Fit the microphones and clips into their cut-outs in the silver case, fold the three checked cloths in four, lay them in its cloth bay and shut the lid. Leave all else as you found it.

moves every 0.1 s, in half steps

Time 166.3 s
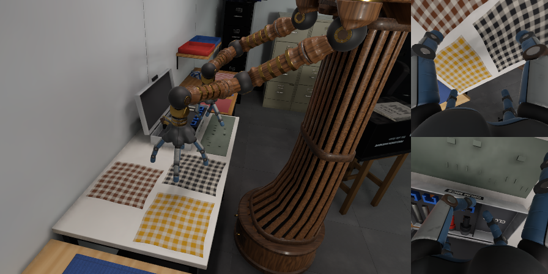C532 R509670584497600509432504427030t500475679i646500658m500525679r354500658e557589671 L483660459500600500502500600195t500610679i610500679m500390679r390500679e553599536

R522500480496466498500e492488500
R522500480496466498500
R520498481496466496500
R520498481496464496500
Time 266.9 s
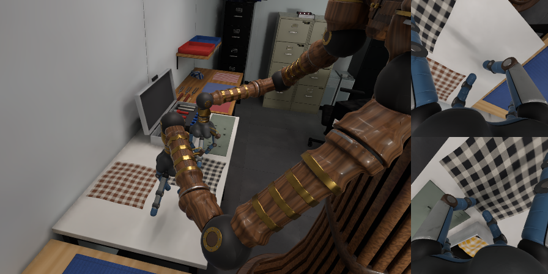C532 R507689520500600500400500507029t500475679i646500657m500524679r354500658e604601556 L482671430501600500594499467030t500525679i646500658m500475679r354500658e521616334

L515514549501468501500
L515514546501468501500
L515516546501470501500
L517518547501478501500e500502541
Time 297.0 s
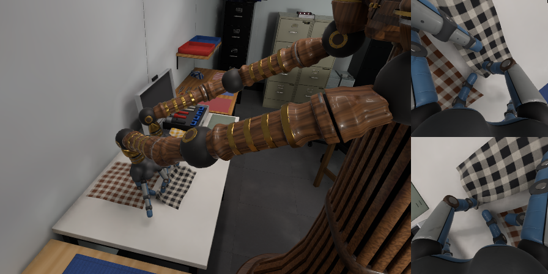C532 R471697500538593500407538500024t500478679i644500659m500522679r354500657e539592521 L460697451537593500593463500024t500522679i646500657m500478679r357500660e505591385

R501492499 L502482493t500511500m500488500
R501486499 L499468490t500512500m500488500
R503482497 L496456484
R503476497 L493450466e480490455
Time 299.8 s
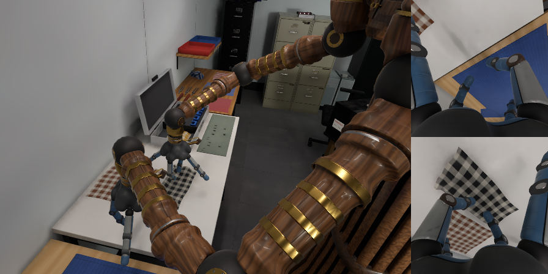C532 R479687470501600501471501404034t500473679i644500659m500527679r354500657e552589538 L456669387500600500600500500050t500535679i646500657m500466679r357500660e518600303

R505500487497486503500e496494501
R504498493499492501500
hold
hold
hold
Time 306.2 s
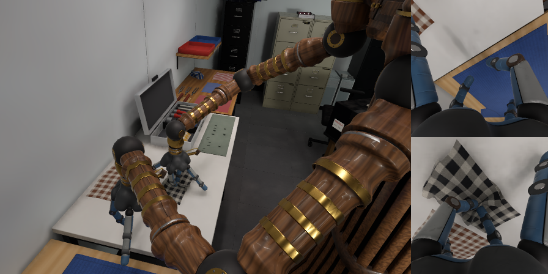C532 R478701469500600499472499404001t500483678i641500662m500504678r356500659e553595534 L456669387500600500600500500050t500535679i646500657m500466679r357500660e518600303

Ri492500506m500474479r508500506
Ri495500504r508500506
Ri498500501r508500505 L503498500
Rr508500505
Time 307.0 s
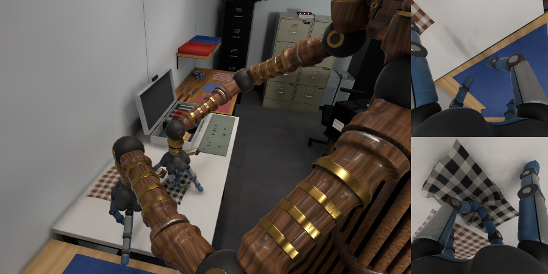C532 R478701469500600499472499404000t500485677i623500674m500505678r376500673e553595534 L456669387500600500600500500050t500535679i646500657m500466679r357500660e518600303

Rr508500504
R503506503r506500503
hold
hold
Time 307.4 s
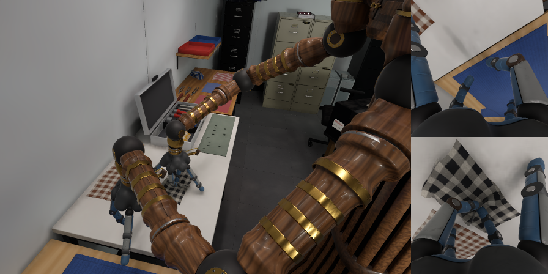C532 R478701469500600499472499404000t500485677i629500671m500505678r384500677e553595534 L456669387500600500600500500050t500535679i646500657m500466679r357500660e518600303

R504504502
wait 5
R503496500
R503490503
R503480503
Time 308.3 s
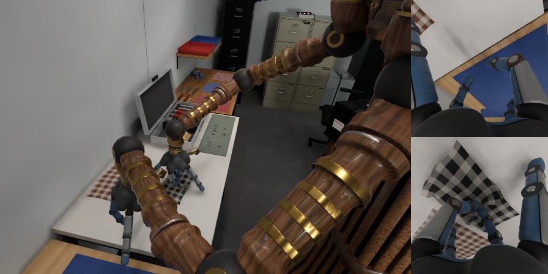C532 R478700469500600500472499404000t500485677i629500671m500505678r384500677e553595535 L456669387500600500600500500050t500535679i646500657m500466679r357500660e518600303

R503466500
R503452500
R503446503
R501444501
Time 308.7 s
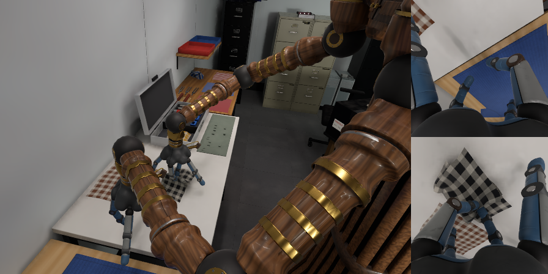C532 R478690470499600500472499404000t500485677i629500671m500505678r384500677e553592538 L456669387500600500600500500050t500535679i646500657m500466679r357500660e518600303

R503446500e487474509
R501444499
R503444500
R503444500
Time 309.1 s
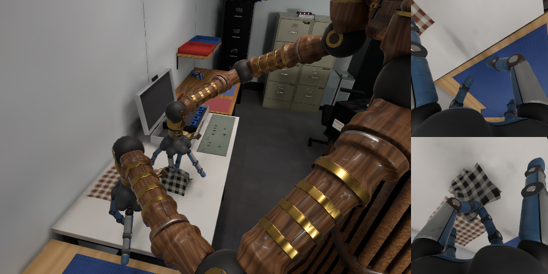C532 R478678469499600499472499404000t500485677i629500671m500505678r384500677e552586541 L456669387500600500600500500050t500535679i646500657m500466679r357500660e518600303

R501446501
R503452500
R503462500
R500472500e487482501
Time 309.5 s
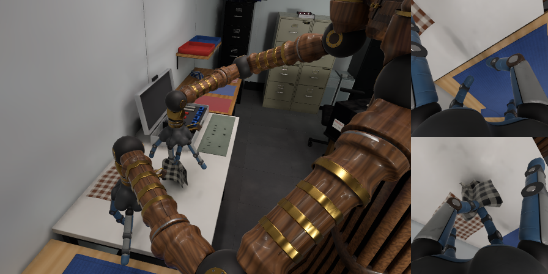C532 R478668470499600499472499404000t500485677i629500671m500505678r384500677e552582543 L456669387500600500600500500050t500535679i646500657m500466679r357500660e518600303

R503482500
R503490500
hold
hold
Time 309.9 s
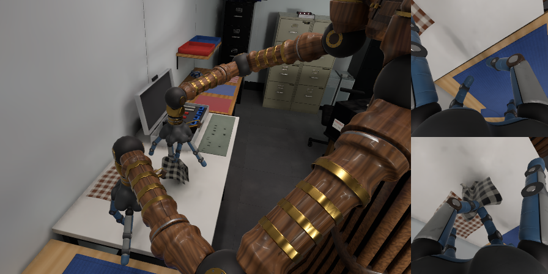C532 R478665470500600499472499404000t500485677i629500671m500505678r384500677e551580544 L456669387500600500600500500050t500535679i646500657m500466679r357500660e518600303

hold
hold
hold
hold
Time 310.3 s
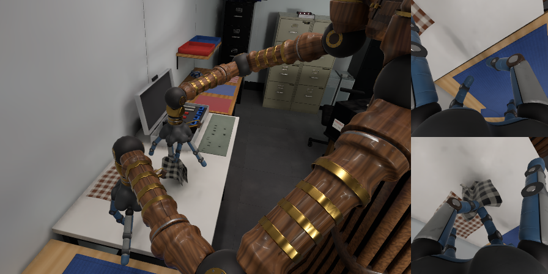C532 R478665470500600499472499404000t500485677i629500671m500505678r384500677e551580544 L456669387500600500600500500050t500535679i646500657m500466679r357500660e518600303

hold
hold
hold
hold
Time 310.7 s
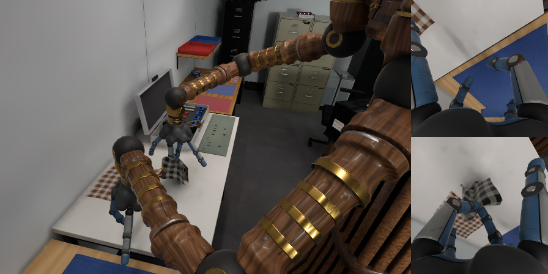C532 R478665470500600499472499404000t500485677i629500671m500505678r384500677e551580544 L456669387500600500600500500050t500535679i646500657m500466679r357500660e518600303

hold
hold
hold
hold
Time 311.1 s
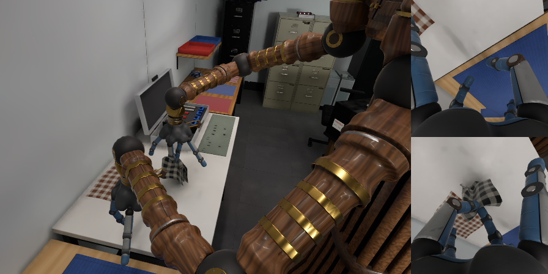C532 R478665470500600499472499404000t500485677i629500671m500505678r384500677e551580544 L456669387500600500600500500050t500535679i646500657m500466679r357500660e518600303

hold
hold
hold
hold
R501494510500504500500
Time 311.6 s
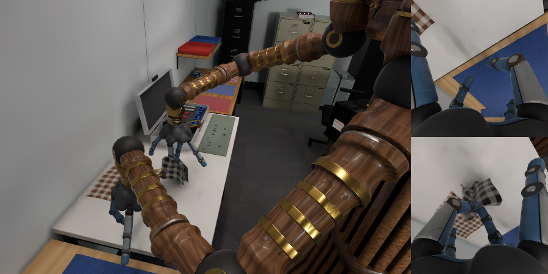C532 R478665470500600499472499404000t500485677i629500671m500505678r384500677e551580544 L456669387500600500600500500050t500535679i646500657m500466679r357500660e518600303

R501490521500510500500
R499484537500516500500
R497478549500520500500
R496472564500526500500
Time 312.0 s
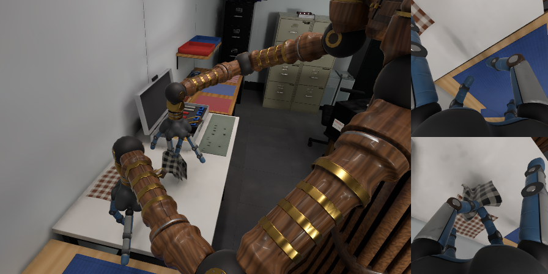C532 R477662477500600499461499408000t500485677i629500671m500505678r385500677e554580548 L456669387500600500600500500050t500535679i646500657m500466679r357500660e518600303

R495470573500530500500
R494470579501532499500e525484526
R494468579501532499500e523482525
R494472579500532500500e525486524
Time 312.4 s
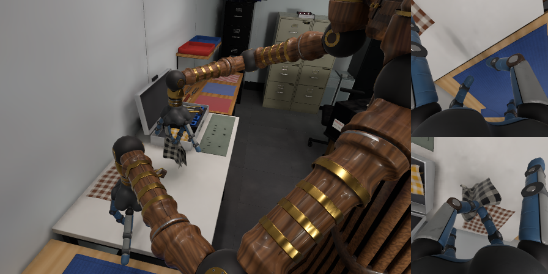C532 R476656494500600500440500420000t500485677i629500671m500505678r385500677e561577554 L456669387500600500600500500050t500535679i646500657m500466679r357500660e518600303

R496478581500534500500
R494482582503534500500
R493488583503532500500
R493492583500532500500e517494512
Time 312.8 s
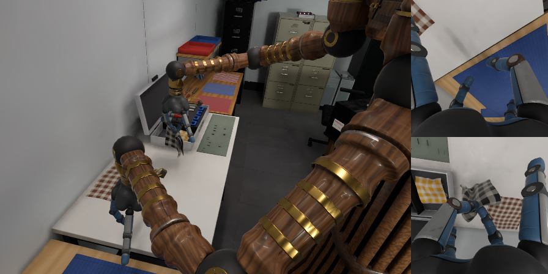C532 R474652513500600500422500438000t500486677i629500671m501505678r385500677e568576559 L456669388500600500600500500050t500535679i646500657m500466679r357500660e518600303

R493496583500532500500e515494510
R493498583501532501500e510496507
R493498583503532500500e508498506
R493498583503532500500e504496504
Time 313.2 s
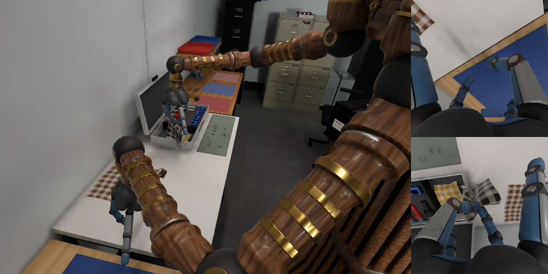C532 R472652532500600500409500459000t500486677i629500671m501505678r385500677e572575561 L456669388500600500600500500050t500535679i646500657m500466679r357500660e518600303

R493498580501532501500e503496503
R494498582501532501500e501496501
R494502582501532501500e497496500
R496512581501524501500e494502497
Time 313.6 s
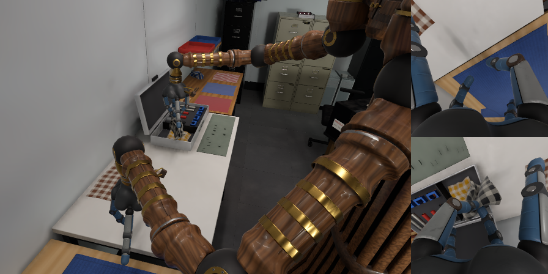C532 R470652551500600500401500483000t500486677i629500671m501505678r385500677e574574563 L456669388500600500600500500050t500535679i646500657m500466679r357500660e518600303

R499522575501514501500e494502497
R504532560
R506532544
R506528527503500500500
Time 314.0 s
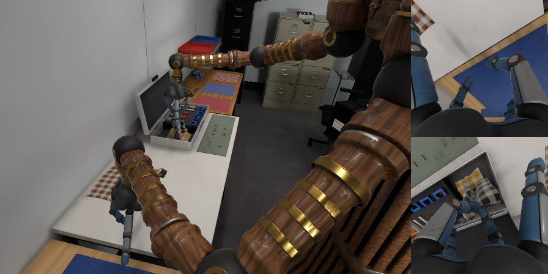C532 R470659565500600499401500489000t500486677i629500671m501505678r385500677e574575562 L456669388500600500600500500050t500535679i646500657m500466679r357500660e518600303

R505518517
hold
hold
hold
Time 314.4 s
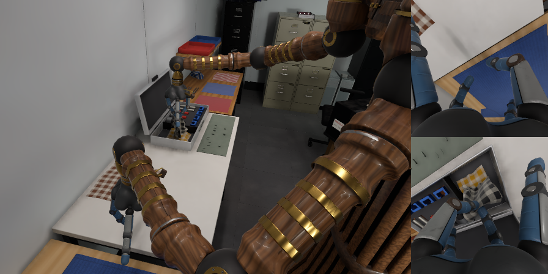C532 R470662568500600500401500489000t500486677i629500671m501505678r384500677e574576562 L456669388500600500600500500050t500535679i646500657m500466679r357500660e518600303

hold
hold
R502496496
hold
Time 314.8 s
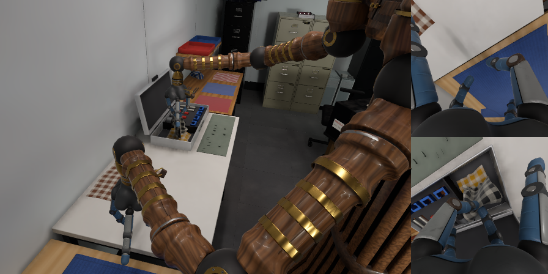C532 R470662568500600501401500489000t500486677i629500671m501505678r385500677e574576562 L456669388500600500600500500050t500535679i646500657m500466679r357500660e518600303

hold
hold
hold
hold
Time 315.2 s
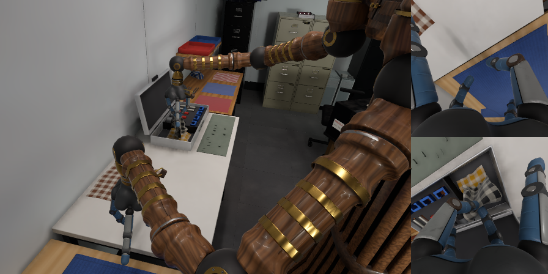C532 R470662567500600501401500489000t500486677i629500671m501505678r384500677e574576562 L456669388500600500600500500050t500535679i646500657m500466679r357500660e518600303

hold
hold
hold
hold
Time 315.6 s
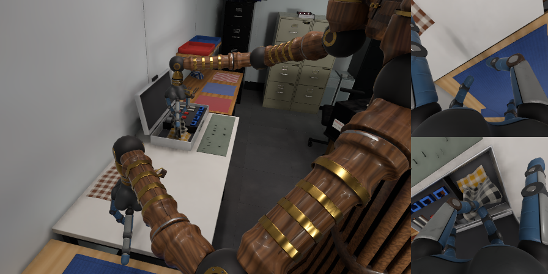C532 R470662567500600501401500489000t500486677i629500671m501505678r384500677e574576562 L456669388500600500600500500050t500535679i646500657m500466679r357500660e518600303

hold
hold
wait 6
R504502496
R507508496
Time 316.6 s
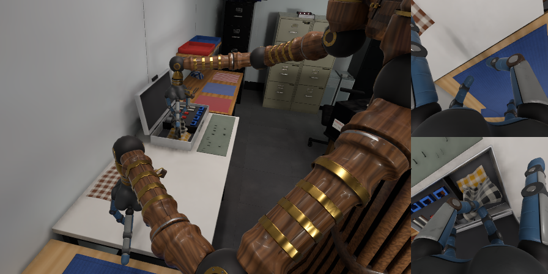C532 R471662567500600501401500489000t500486677i629500671m501505678r385500677e574576562 L456669388500600500600500500050t500535679i646500657m500466679r357500660e518600303

R512516495
R513522493
R506528495
R494530500
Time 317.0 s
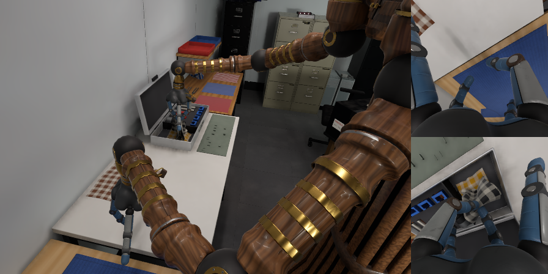C532 R472667567500600501401500489000t500486677i629500671m501505678r384500677e576579561 L456669388500600500600500500050t500535679i646500657m500466679r357500660e518600303

R480528502503504500500
R470522503504508499500e450496476
R466520502506510500500
R467520503508512500500
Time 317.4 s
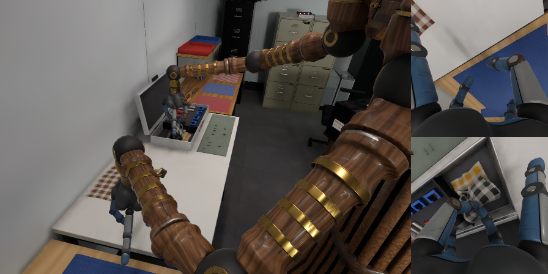C532 R466673568501600503400501494000t500486677i629500671m501505678r385500677e567580556 L456669388500600500600500500050t500535679i646500657m500466679r357500660e518600303

R470524503510514502500
R472526502510514502500
R474530502511514500500
R476532501511514500500
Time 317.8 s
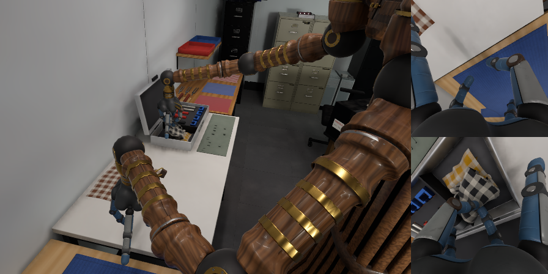C532 R459680569502600509400502505000t500486677i629500671m501505678r385500677e558581550 L456669388500600500600500500050t500535679i646500657m500466679r357500660e518600303

R477532502510514502500
R480532502508514500500
R484530501508510500500
R489524500507508502500
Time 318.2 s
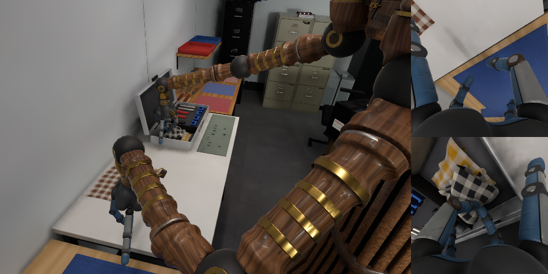C532 R454688570504599515401502515000t500486677i629500671m501505678r385500677e549583541 L456669388500600500600500500050t500535679i646500657m500466679r357500660e518600303

R493516498504504502500
R499510499
hold
hold
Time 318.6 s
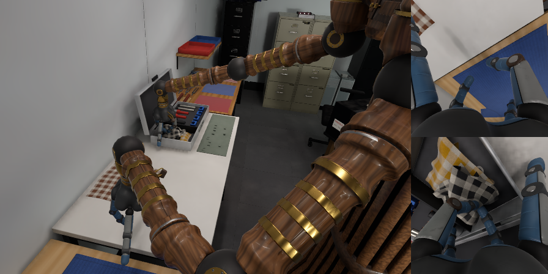C532 R453691571504599516401501517000t500486677i629500671m501505678r385500677e546583538 L456669388500600500600500500050t500535679i646500657m500466679r357500660e518600303

R503496497
hold
hold
R506488497
R509476497
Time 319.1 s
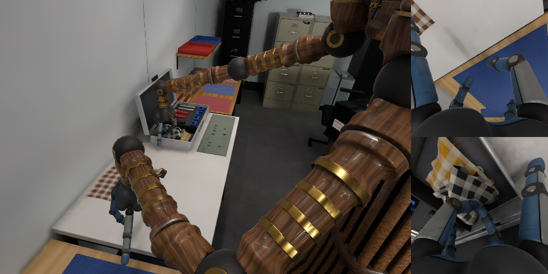C532 R453690570504599516401501517000t500486677i629500671m501505678r385500677e547583538 L456669388500600500600500500050t500535679i646500657m500466679r357500660e518600303

R514462498e512484522
R520450495e522480532
R526436495494498500500e531480539
R530426494490496501500e537480542
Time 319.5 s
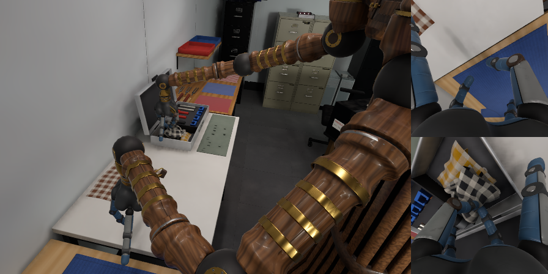C532 R457680570503599516401500516000t500486677i629500671m501505678r385500677e555580548 L456669388500600500600500500050t500535679i646500657m500466679r357500660e518600303

R533424494490494501500e538478541
R534424496489494500500
R537426493489494500500
R541430492489494500500
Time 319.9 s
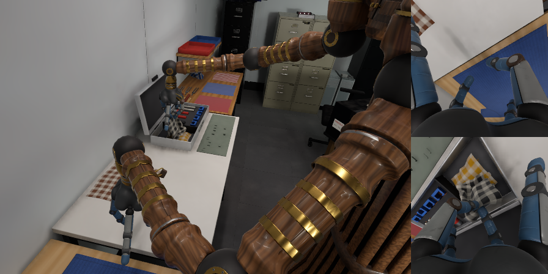C532 R464664569501600509401500512000t500486677i629500671m501505678r385500677e567576558 L456669388500600500600500500050t500535679i646500657m500466679r357500660e518600303

R551442488489494500500
R564456487489494500500e557496529
R574474483492496500500e563502526
R580488483494498500500e566510521
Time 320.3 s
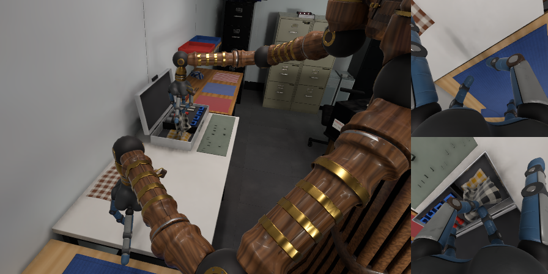C532 R477654566500600502400499507000t500486677i629500671m501505678r385500677e582575565 L456669388500600500600500500050t500535679i646500657m500466679r357500660e518600303

R580496483e566516515
R578498482e565516511
R580500480e562514508
R578500482e562514505
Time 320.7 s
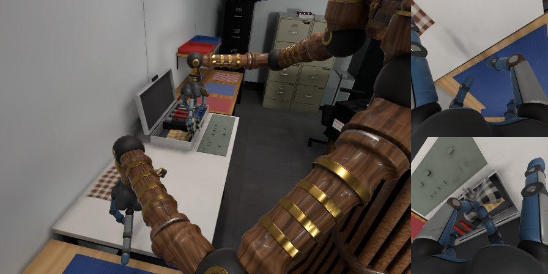C532 R494654562499600501400499507000t500486677i629500671m501505678r385500677e599579568 L456669388500600500600500500050t500535679i646500657m500466679r357500660e518600303

R570498484e552512503
R557498485e542508501
R541498489
R527500494
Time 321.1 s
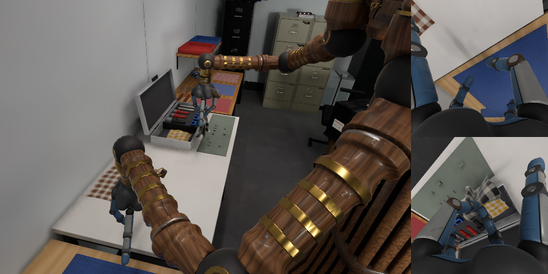C532 R507654559499600501400499507000t500486677i629500671m501505678r385500677e611581569 L456669388500600500600500500050t500535679i646500657m500466679r357500660e518600303

R514500495
R504498496499500499500
hold
hold
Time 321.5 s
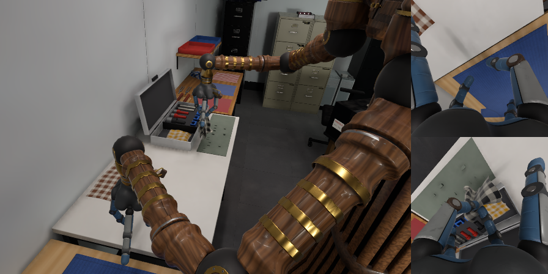C532 R508654559500600500400500507000t500486677i629500671m501505678r385500677e612581569 L456669388500600500600500500050t500535679i646500657m500466679r357500660e518600303

hold
hold
hold
hold
